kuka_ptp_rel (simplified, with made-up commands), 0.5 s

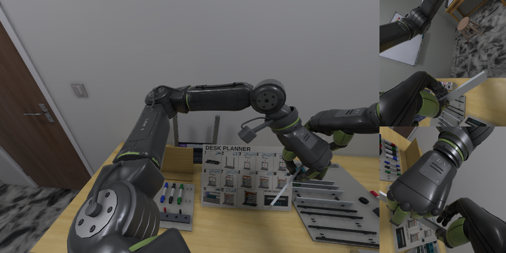R joints 94 4 -61 70 87 -76 -30, 525 122 432, 29 6 -95, -2 100 6, 12, tips 15 33 124, 24 60 126, 6 60 125, -10 41 60, -22 40 55. L joints 109 54 -87 115 109 -60 -32, 437 117 388, 33 0 -94, -4 100 -1, 0, tips 15 -40 124, 24 -53 126, 6 -53 124, -10 -42 57, -22 -42 51. Torso joints 466. Base. Head 56 32. Camera 75 76 678, 48 70 -53, 83 -56 0

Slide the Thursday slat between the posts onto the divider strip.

R: PTP_REL {A1 1.24, A2 -0.77, A3 0.64, A4 -2.20, A5 0.61, A6 -0.87, A7 -0.98}
R: GRIP(11.7)
R: SET_ring({ring_x 0.1, ring_y 0.1, ring_z 1.8})
R: SET_little({little_x -0.5, little_y -0.3, little_z 1.7})
L: SET_middle({middle_x 0.6, middle_y 1.1, middle_z -0.1})
L: SET_ring({ring_x 0.4, ring_y -1.2, ring_z -0.8})
